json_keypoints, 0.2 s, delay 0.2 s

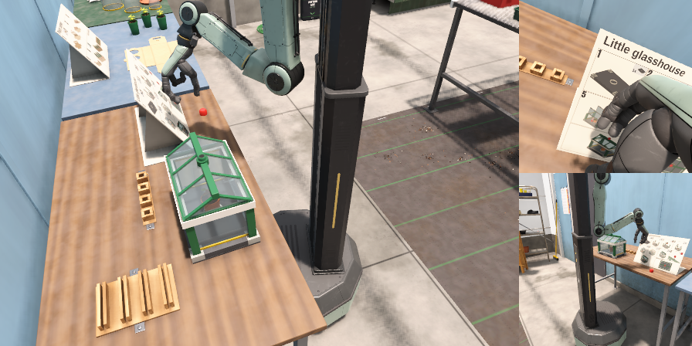R 377 -93 214, -24 13 -96, 97 7 -23, 50, tips 19 21 149, 31 91 150, 8 91 150, -13 48 80. Base. Camera 99 1037 857, 3 -74 -67, -100 1 -6
{"arm": {"points": [405.5, -108.1, 329.2, 342.7, -95.3, 221.9, 410.8, -90.4, 205.6], "thumb": [19.2, 21.3, 148.7], "index": [30.7, 90.6, 150.3], "middle": [8.0, 90.5, 150.1], "ring": [-13.4, 48.4, 79.6]}, "base": [0.0, 0.0, 0.000]}

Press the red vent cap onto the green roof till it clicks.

{"arm": {"points": [387.1, -203.3, 288.9, 334.1, -183.8, 177.4, 403.4, -185.4, 166.3], "thumb": [19.3, 20.9, 148.7], "index": [30.7, 90.0, 150.2], "middle": [8.0, 89.8, 150.0], "ring": [-13.7, 49.1, 79.0]}, "base": [-0.1, 0.0, 0.000]}
